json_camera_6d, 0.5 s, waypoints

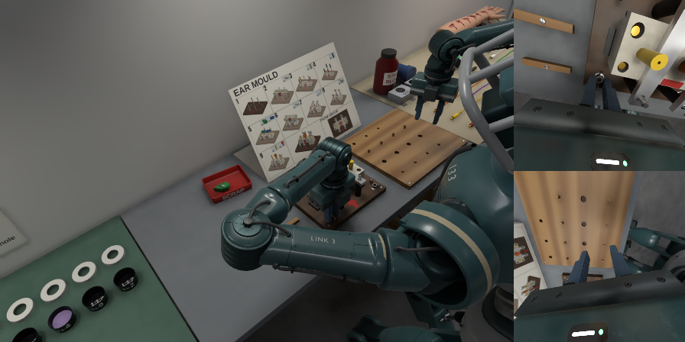R 482 -153 1004, 11 73 67, 81 33 -48, 38. L 194 112 923, 11 73 68, 79 -48 38, 13. Base. Camera 751, -10 -73 -67
{"right": {"position": [0.482, -0.153, 1.004], "rotation": [0.576, -0.597, 0.558, 0.811, 0.329, -0.484], "gripper": 0.038}, "left": {"position": [0.194, 0.112, 0.923], "rotation": [-0.602, -0.493, 0.628, 0.791, -0.478, 0.383], "gripper": 0.013}, "base": [0.000, 0.000, 0.000]}

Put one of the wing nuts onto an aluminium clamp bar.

{"right": {"position": [0.482, -0.153, 1.004], "rotation": [0.576, -0.597, 0.558, 0.811, 0.329, -0.484], "gripper": 0.038}, "left": {"position": [0.193, 0.110, 0.921], "rotation": [-0.602, -0.493, 0.627, 0.790, -0.478, 0.383], "gripper": 0.000}, "base": [0.000, 0.000, 0.000]}
